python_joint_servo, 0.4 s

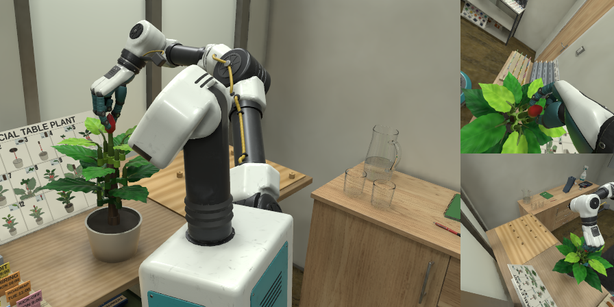R joints -23 134 60 -2 80 92, 510 -408 381, 1 0 -100, 48 88 1, 2, tips 1 35 124, 28 59 125, 7 45 69, -10 41 62, -22 40 56. Torso joints 273. Base. Camera -237 531 823, 37 -84 -40, -90 -43 6
arm.servo_j([-0.396, 2.342, 1.047, -0.037, 1.397, 1.606])
arm.gripper.move(0.002)
arm.move_thumb(0.001, 0.035, 0.124)
arm.move_index(0.028, 0.059, 0.125)
arm.move_middle(0.007, 0.045, 0.069)
arm.move_ring(-0.010, 0.041, 0.062)
arm.move_little(-0.022, 0.040, 0.056)
torso.move(0.273)
base.move(0.000, 0.000, 0.000)

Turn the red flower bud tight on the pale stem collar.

arm.servo_j([-0.394, 2.342, 1.050, -0.038, 1.395, 1.607])
arm.gripper.move(0.000)
arm.move_thumb(0.014, 0.041, 0.122)
arm.move_index(0.020, 0.056, 0.122)
arm.move_little(-0.021, 0.040, 0.056)
